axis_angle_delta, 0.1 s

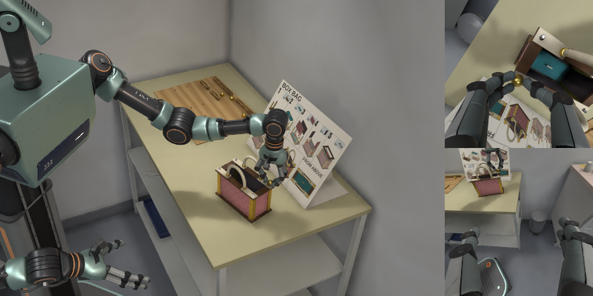R 412 -152 216, 50 71 -50, 82 -58 0, 126, tips 0 -75 146, 12 74 147, -12 74 147. L 617 377 142, 0 0 -100, -100 2 0, 12, tips 0 15 144, 12 -14 146, -12 -15 146. Base. Camera 942 -820 1251, -30 72 -62, 92 39 1

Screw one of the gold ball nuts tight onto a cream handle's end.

right position: 0.0 0.0 0.0
left position: 0.0 -0.1 0.1; rotation: 0.00 0.00 1.00 25.5; gripper: 2.3; thumb: 0.0 0.6 0.0; index: 0.0 -0.7 0.0; middle: 0.0 -0.6 0.0
base: 0.0 0.0 0.0
